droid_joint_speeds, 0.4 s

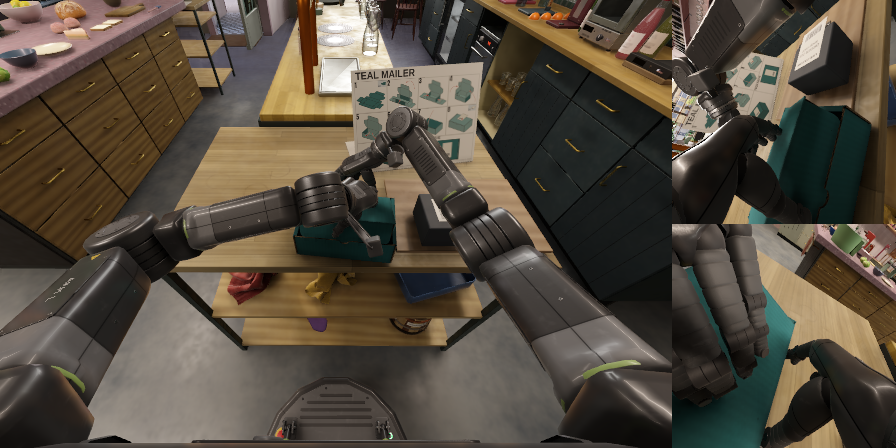R joints 65 7 -36 46 69 -86 -55, 590 -47 914, -10 2 -99, 18 98 0, 96, tips 16 -8 123, 24 106 124, 6 107 125, -10 40 66, -22 39 60. L joints 67 19 -74 111 31 -79 34, 466 -41 960, 30 12 -95, -68 72 -12, 96, tips 15 10 123, 20 -107 123, 4 -106 125, -13 -106 122, -28 -104 102. Torso joints 313. Base. Head 0 49. Camera 84 0 1399, 64 0 -77, 0 -100 0

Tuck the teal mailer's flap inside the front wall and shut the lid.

[0.00, 0.00, 0.00, 0.01, 0.00, 0.00, 0.00, 0.00, -0.002, -0.002, 0.001, -0.001, -0.010, 0.003, 0.000, 0.000, 0.000, 0.000, 0.000, 0.000, 0.000, 0.000, 0.000, 0.04, -0.17, 0.15, -0.30, 0.47, -0.26, 0.04, 0.00, 0.003, 0.011, 0.000, 0.002, 0.002, 0.000, 0.000, 0.000, 0.000, 0.000, 0.000, 0.000, 0.000, 0.000, 0.000, 0.000, 0.000, 0.000, 0.000, 0.00, 0.00]
